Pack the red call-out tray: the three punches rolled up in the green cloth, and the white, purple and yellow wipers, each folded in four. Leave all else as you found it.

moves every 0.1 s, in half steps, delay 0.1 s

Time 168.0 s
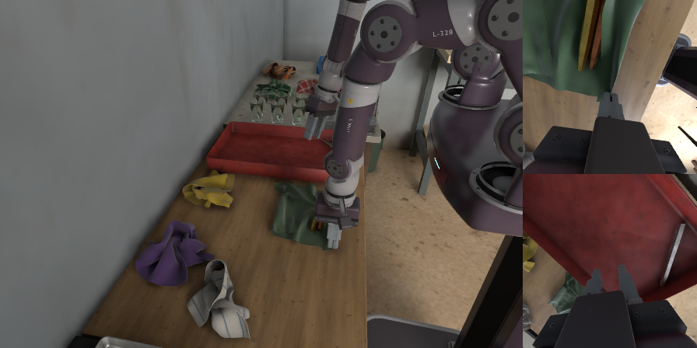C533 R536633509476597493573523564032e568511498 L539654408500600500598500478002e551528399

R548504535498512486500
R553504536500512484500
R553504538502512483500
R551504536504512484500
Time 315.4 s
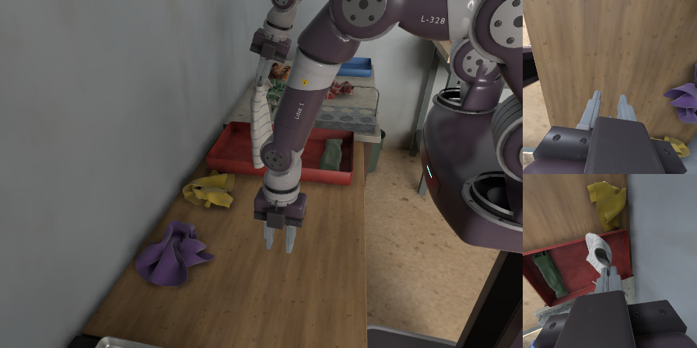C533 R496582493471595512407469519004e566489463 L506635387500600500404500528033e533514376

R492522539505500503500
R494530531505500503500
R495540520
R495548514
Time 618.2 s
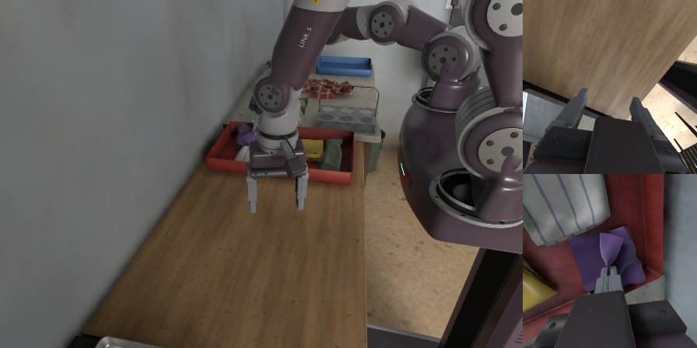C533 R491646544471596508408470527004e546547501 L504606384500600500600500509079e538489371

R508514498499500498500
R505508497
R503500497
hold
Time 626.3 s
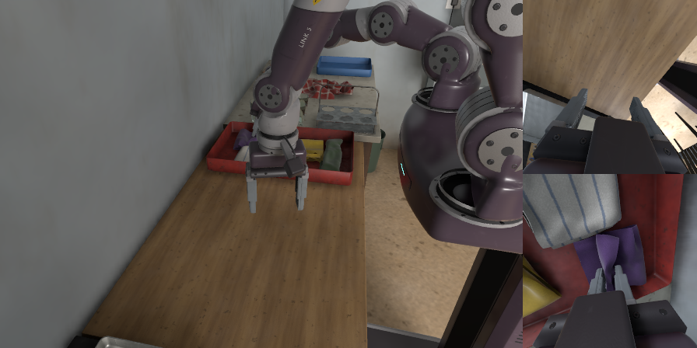C533 R493649542473596507407472524020e546548501 L504606384500600500600500509079e538489371

hold
hold
R501496498500500500515
hold
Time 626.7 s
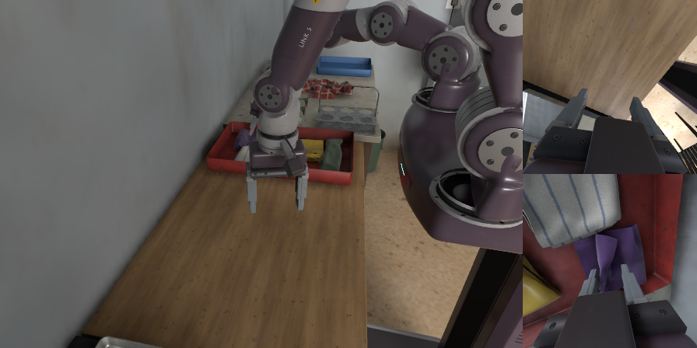C533 R493649542473596507407472524054e546548501 L504606384500600500600500509079e538489371

hold
hold
R501498498500500500506
hold
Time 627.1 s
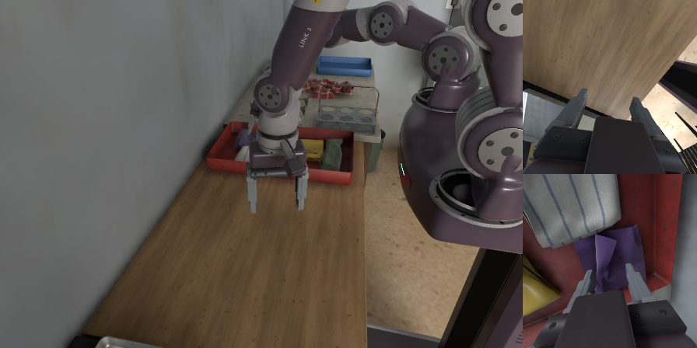C533 R493648542473596506407473524063e546548501 L504606384500600500600500509079e538489371

R502496499
hold
hold
hold
R500500494499500498500
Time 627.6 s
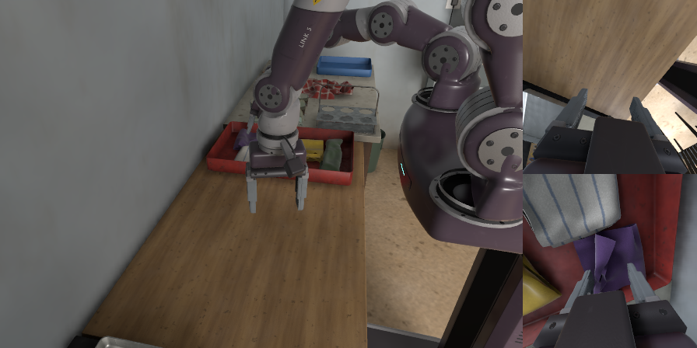C533 R493648542473596506407473524062e546548501 L504606384500600500600500509079e538489371

R499502488500500494500
R498506484499500490500
R499508480497500488500
R501508479496500486500
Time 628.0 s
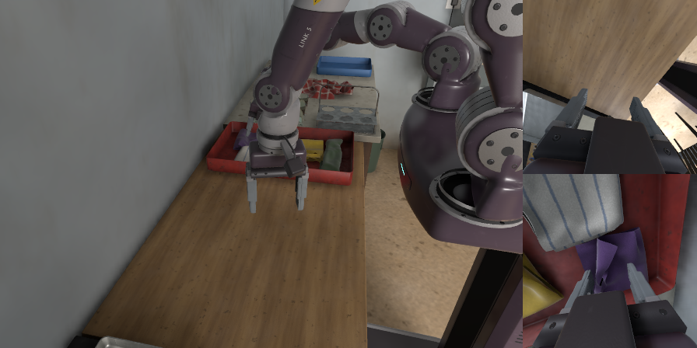C533 R492649540478597506406477524062e545549500 L504606384500600500600500509079e538489371

R505508480496500486497
R509506485497500490500
R515504488498500494492
R520502490
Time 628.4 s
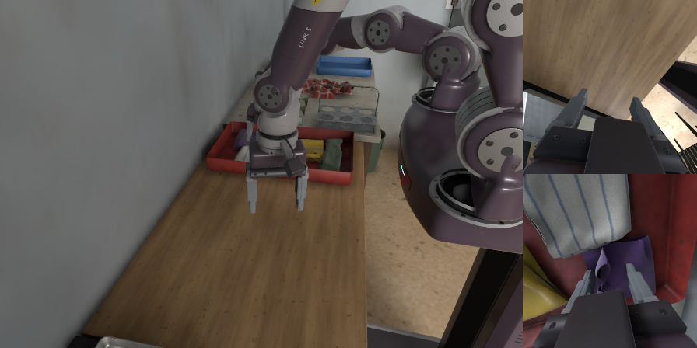C533 R493652537487599503404487525053e542552498 L504606384500600500600500509079e538489371

R525500491499500498493
R525498491
R523498492500500500494
R525498491
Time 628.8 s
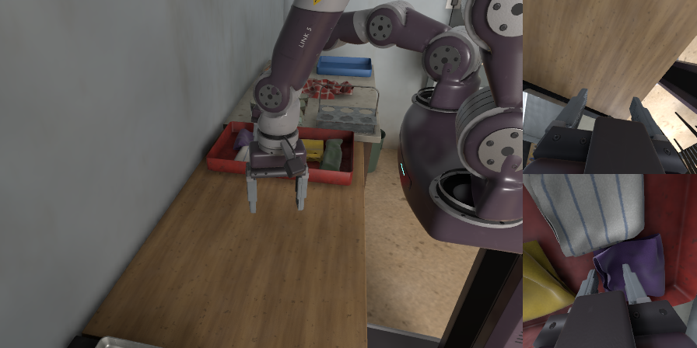C533 R498652535488599503404488525040e543549499 L504606384500600500600500509079e538489371

R525498491500500500493
R523498494
R525498493500500500497
R519488495
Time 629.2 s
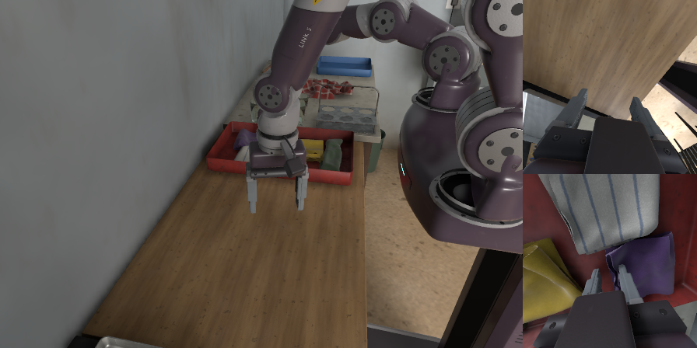C533 R503652534488599503404487525030e545546499 L504606384500600500600500509079e538489371

R515480494499500498500
R510468497
R508460498
R506454498499500498500
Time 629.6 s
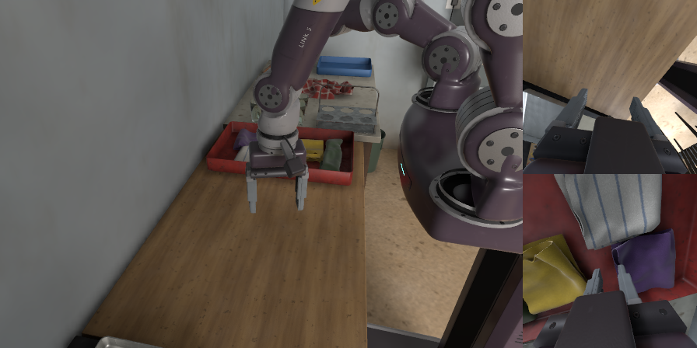C533 R506648534488599503404488525030e547540499 L504606384500600500600500509079e538489371

R504456499
R504464499499500498500
R504474499
hold
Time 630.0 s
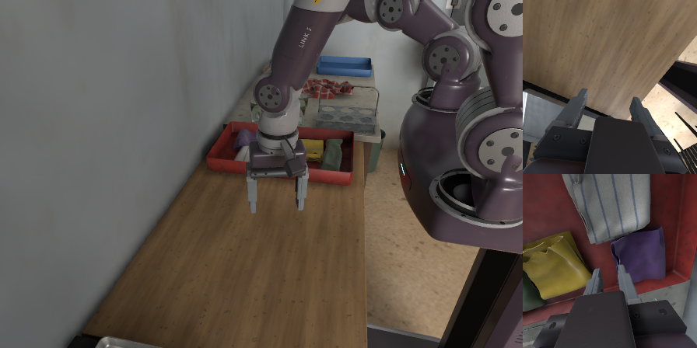C533 R506640534489599503404489525030e548533498 L504606384500600500600500509079e538489371

R501494498
hold
hold
R513498494499498498505
R529500492498494494514
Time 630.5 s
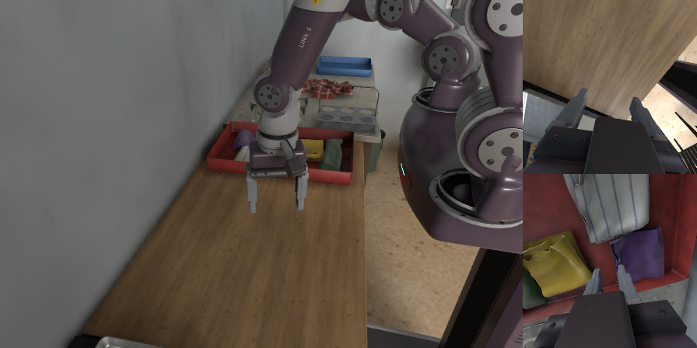C533 R506639534489599503404489525030e548532498 L504606384500600500600500509079e538489371

R544500488500492492500
R556502483499492490510
R559502482497490490500
R559504480497490490504e510482508 Le500500500
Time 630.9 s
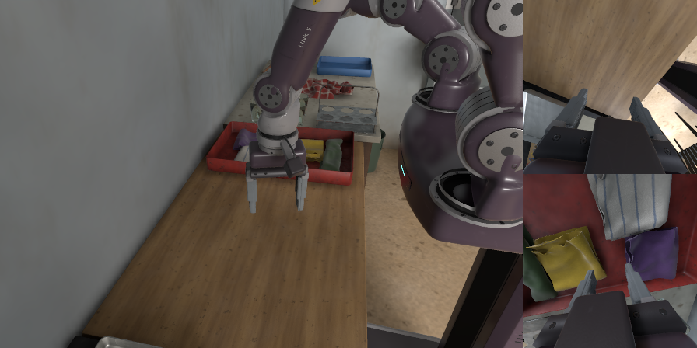C533 R515639532495600502402494520054e550529498 L504606384500600500600500509079e538489371

R554510477498492492500
R546516478499496496503
R541520475
R535520476501500498500
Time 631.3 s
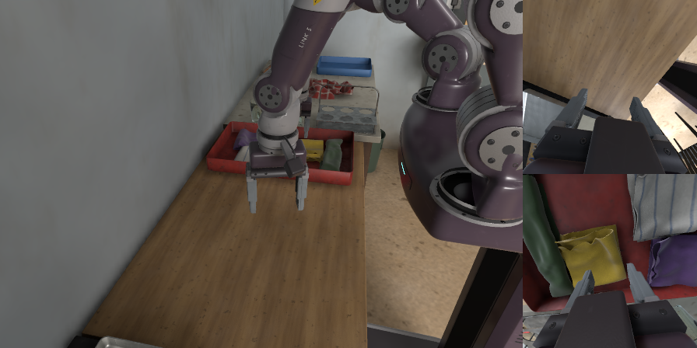C533 R525641528499600500401499515061e553526499 L504606384500600500600500509079e538489371

R527522478
R518522481
R509524485
R503524489
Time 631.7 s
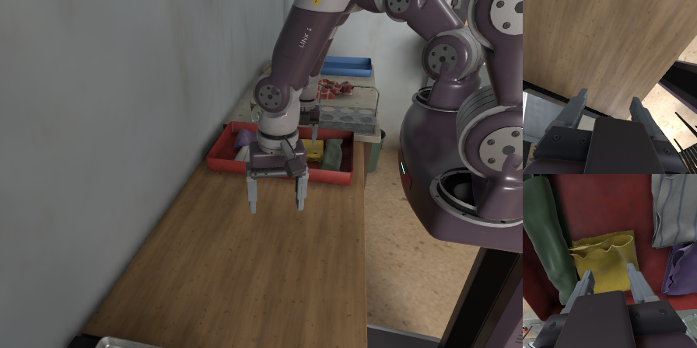C533 R532647523500600500401500514061e553528499 L504606384500600500600500509079e538489371

R501520487
R498512484
R496506478
R498502476
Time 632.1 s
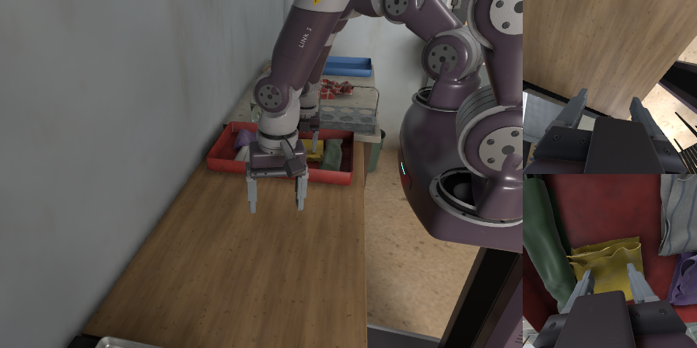C533 R532652521500600500401500514061e552531499 L504606384500600500600500509079e538489371

R497500474
R497500474
R497500474
R497500474500500500497
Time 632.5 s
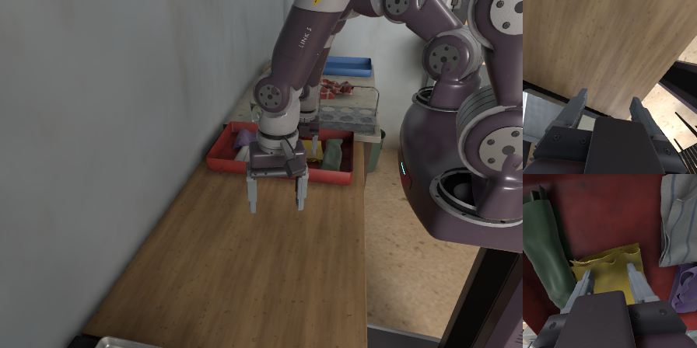C533 R531652515500600501401500514061e550531496 L504606384500600500600500509079e538489371

R495496474498500501496
R492488477498502501495
R487474483500504500500
R484462486500508500493
